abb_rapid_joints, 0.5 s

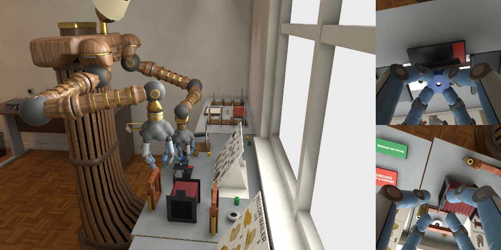R joints 99 84 -86 120 87 -96 -42, 458 -581 320, 0 0 -100, 46 89 0, 44, tips 0 -32 179, 32 0 179, 0 32 179, -32 0 179. L joints 16 68 -103 110 65 -86 44, 473 -101 100, 0 0 -100, -58 81 0, 28, tips 0 24 178, 24 0 177, 1 -23 178, -24 0 178. Torso joints 404. Base. Camera 728 -1551 835, -14 93 -34, 99 14 -2
T_ROB_R: MoveAbsJ [98.6,84.2,-85.6,120.3,86.7,-96.4,-41.5], vmax, fine, tool0;
T_ROB_R: g_MoveTo 44.4;
T_ROB_R: Set_thumb [0.0,-32.1,179.0];
T_ROB_R: Set_index [31.9,0.0,178.8];
T_ROB_R: Set_middle [0.0,32.0,178.8];
T_ROB_R: Set_ring [-32.0,0.0,178.6];
T_ROB_L: MoveAbsJ [15.8,68.2,-102.7,110.5,64.6,-86.4,43.7], vmax, fine, tool0;
T_ROB_L: g_MoveTo 28.1;
T_ROB_L: Set_thumb [0.0,24.3,177.8];
T_ROB_L: Set_index [23.7,-0.1,177.5];
T_ROB_L: Set_middle [0.5,-23.5,178.0];
T_ROB_L: Set_ring [-24.0,-0.3,177.9];
Set_torso [404.3];
Set_base [0.0,0.0,0.0];

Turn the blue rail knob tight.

T_ROB_R: MoveAbsJ [98.6,84.1,-85.7,120.2,86.7,-96.4,-41.6], vmax, fine, tool0;
T_ROB_R: Set_index [32.6,0.0,178.7];
T_ROB_R: Set_middle [0.0,31.9,178.7];
T_ROB_R: Set_ring [-32.7,0.0,178.6];
T_ROB_L: MoveAbsJ [13.7,75.7,-108.0,110.4,69.6,-78.6,-10.2], vmax, fine, tool0;
T_ROB_L: g_MoveTo 13.1;
T_ROB_L: Set_thumb [0.0,3.2,165.8];
T_ROB_L: Set_index [-6.1,-0.3,158.6];
T_ROB_L: Set_middle [-0.5,8.2,158.2];
T_ROB_L: Set_ring [6.9,0.6,158.0];
Set_base [0.0,0.1,0.0];
